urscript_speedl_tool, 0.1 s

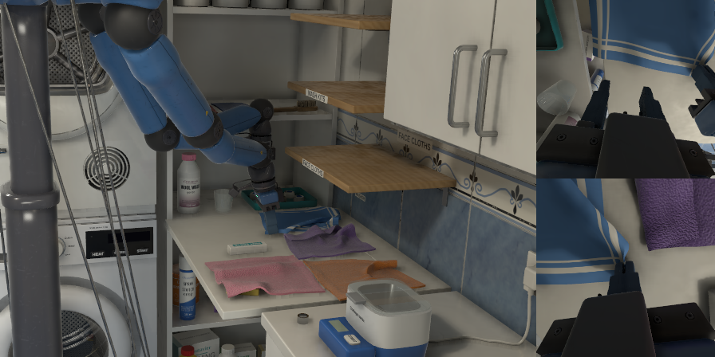R 35 661 1982, 20 98 6, 23 1 -97, 2. L -9 570 2133, 0 100 -1, 15 -1 -99, 44. Base. Camera 677, 1 25 97, 100 -3 0

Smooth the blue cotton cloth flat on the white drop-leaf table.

speedl(in_tool([-0.010, 0.002, -0.022, 0.00, 0.00, 0.00]), a=5) # right
rq_move(255) # right
speedl(in_tool([0.000, 0.000, 0.000, 0.00, 0.00, 0.00]), a=5) # left
rq_move(134) # left
set_base([0.000, 0.000, 0.00])
